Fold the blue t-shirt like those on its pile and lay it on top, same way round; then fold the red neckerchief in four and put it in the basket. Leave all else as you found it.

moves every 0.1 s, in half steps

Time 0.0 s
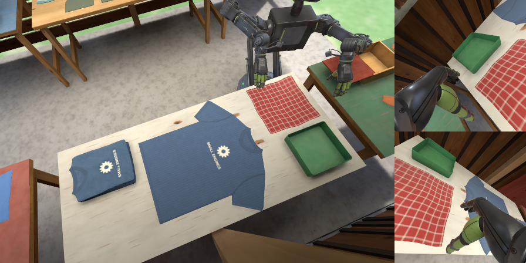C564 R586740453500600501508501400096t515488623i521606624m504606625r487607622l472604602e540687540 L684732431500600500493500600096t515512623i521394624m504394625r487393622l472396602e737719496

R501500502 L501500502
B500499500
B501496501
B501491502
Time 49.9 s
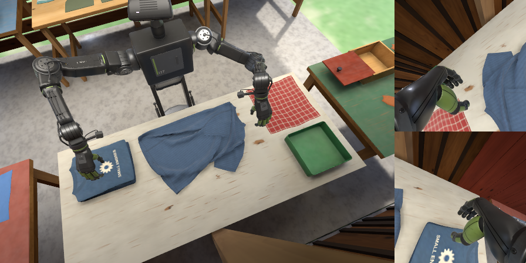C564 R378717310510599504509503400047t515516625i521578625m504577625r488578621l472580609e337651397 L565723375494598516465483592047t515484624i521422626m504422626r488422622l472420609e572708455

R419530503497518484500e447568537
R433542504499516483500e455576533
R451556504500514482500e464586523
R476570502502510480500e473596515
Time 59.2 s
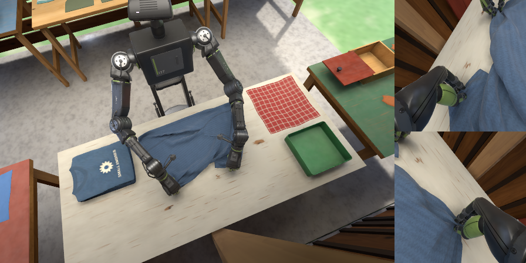C564 R460779299500600500570500429000t515535625i521550626m504550625r488547622l472549609e390724369 L534778328500600499529501596002t515465625i521447626m504448626r487453622l472451609e542728426

Rt506542478i498479489m501490494 Lt500496499i500505499m500503500
Lt502482494i499509497m500504498
Lt504468486i498516493m501506495
Lt506457478i498522489m501510494
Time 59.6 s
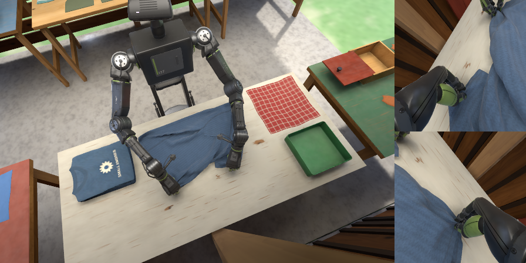C564 R460779299500600500570500429000t515537625i521551626m503551625r488547622l472549609e390724369 L534778328500600499529501596000t515464625i523450626m504449625r488453622l472451609e542728426

hold
hold
Lt506460478
Li498523488
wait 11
R498510501
hold
hold
hold
hold
R496502501 L503502503
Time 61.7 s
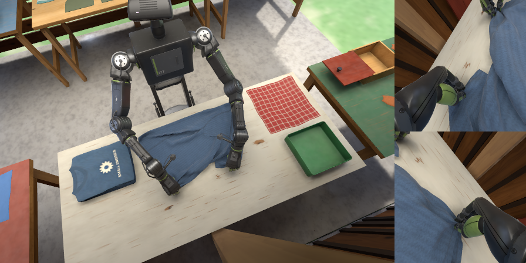C564 R460779299500600500570500429000t515537625i521551626m503551625r488547622l472549609e390724369 L534778328500600499529501596000t514462625i521449626m503449625r488453622l472451609e542728427

R491492502500502500500 L503496503503498500500
R488476502500506500500 L504486502503496500500
R486462502500506500500 L504474502500496500500
R482458500500506500500 L506468500500496500500
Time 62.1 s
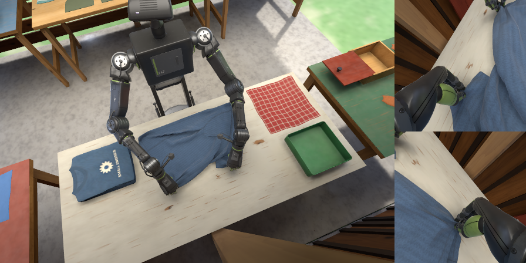C564 R457774298500600500568500426000t515538624i521552626m503551625r488547622l472549609e387723369 L535775329500600500527500596000t514462625i521449626m503449625r488453622l472451609e544727427

R479464502500508500500 L510472499501494502500
R476474502500510500500 L512476498500492500500
R473480502500512500500 L512478498497492500500
R470482502500514500500 L513480497497492500500
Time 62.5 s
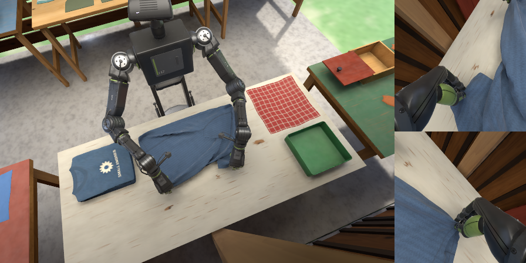C564 R452768298500600500561500421000t515538624i521552626m503551625r488547622l472549609e381722369 L538769328500600499521501598000t514462625i521449626m503449625r488453622l472451609e545725427

R467484501500514500500 L517482496497490500500
R462486501500514500500 L519484494497490500500
R460486502501514502500 L522484495497490500500
R459488504501516502500 L526486494497490500500
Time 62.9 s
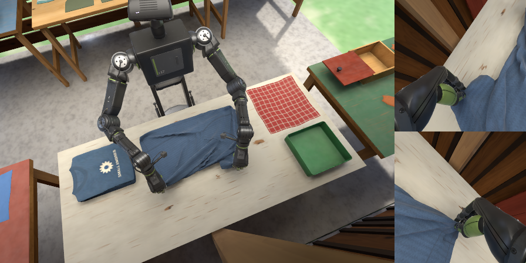C564 R444765298500600500552501415000t515538624i521552626m503551625r488547622l472549609e375721370 L542766326500600498514502599000t514462625i521449626m503449625r488453622l472451609e546723426

R456490503500516500500 L528488492496490501500
R453492503500514500500 L528488490496490501500
R450492503500514500500 L531488490497490500500
R449494504500514500500 L532492489497490500500
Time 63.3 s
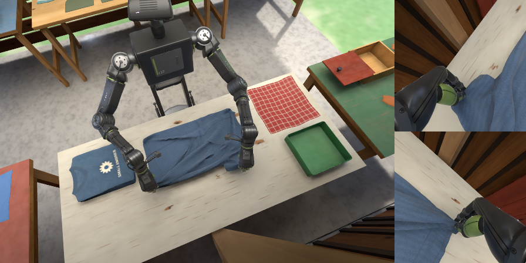C564 R433763299500600500542501409000t515538624i521552626m503551625r488547622l472549609e368720373 L549763324500600495506505600000t514462625i521449626m503449625r488453622l472451609e547721425

R450496503500512500500 L531496490497492500500
R460498502498510501500 L525496492497494500500
R471500503498506501500 L517498496497496500500
R484500503500504500500 L509500498
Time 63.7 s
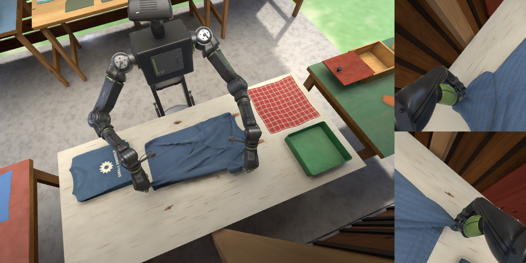C564 R425762299500600500536500407000t515538624i521552626m503551625r488547622l472549609e362719376 L554762322500600494502506600000t514462624i521448626m503449625r488453622l472451609e546719424

hold
hold
hold
R502504493 L503506497
R504508483 L505512493499502498500
